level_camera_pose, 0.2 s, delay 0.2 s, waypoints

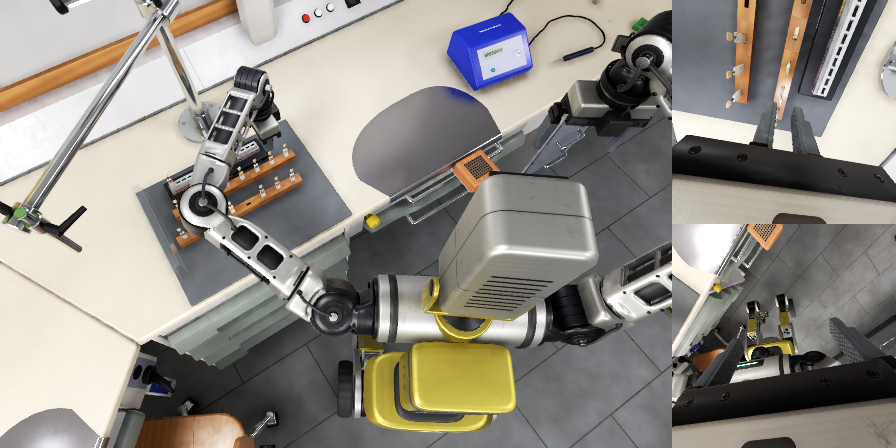R 399 606 416, 0 100 0, 100 0 -3, 110. L -175 908 623, 0 100 0, -53 0 85, 20. Base. Camera 1033, 0 92 40, 100 0 0
R600652354500600500600500497110 L456727406500600500447500585020 B500500500

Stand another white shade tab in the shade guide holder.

L457730406500600500447500585020
